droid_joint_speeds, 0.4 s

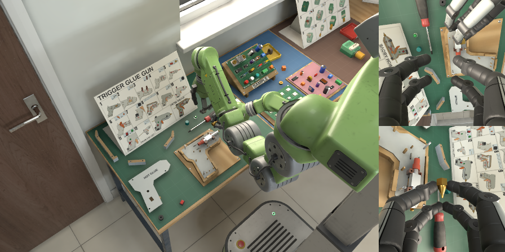R joints -12 -32 47 73 60 -54 -11, 502 17 858, 55 64 -53, 70 -1 71, 10, tips 18 -12 146, 18 14 146, -18 6 146, -18 -5 146. L joints -16 11 47 57 64 -152 68, 548 57 959, 0 0 -100, -98 20 0, 31, tips 18 23 147, 18 -24 147, -18 -23 147, -18 23 147. Torso joints 754. Base. Camera -78 651 2009, 45 -37 -81, -65 -76 0

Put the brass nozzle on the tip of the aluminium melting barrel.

[0.01, 0.00, 0.00, 0.00, 0.01, -0.01, -0.01, 1.00, 0.000, 0.000, 0.000, 0.000, 0.000, 0.000, 0.000, 0.000, 0.000, 0.000, 0.000, 0.000, -0.01, 0.02, -0.01, 0.00, -0.02, 0.01, 0.00, 0.75, 0.000, 0.000, 0.000, 0.000, 0.000, 0.000, 0.000, 0.000, 0.000, 0.000, 0.000, 0.000, 0.000, -0.028, -0.018, -0.117]
